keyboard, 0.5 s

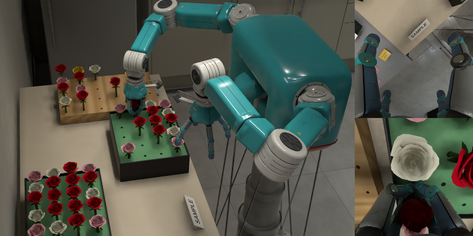R -117 1201 1604, -1 100 -1, -54 -1 -84, 1, tips 0 -5 122, 5 0 123, 0 10 122, -8 0 123. L 101 954 1155, 0 100 0, -26 0 96, 126, tips 0 73 123, 73 0 123, 0 -73 123, -73 0 123. Base. Camera 1259, 2 61 79, 100 -3 0

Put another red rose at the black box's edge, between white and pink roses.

R> d1 r8 z8 thumb 1 -15 7 index 22 -2 12 middle 2 19 8 ring -23 -1 12
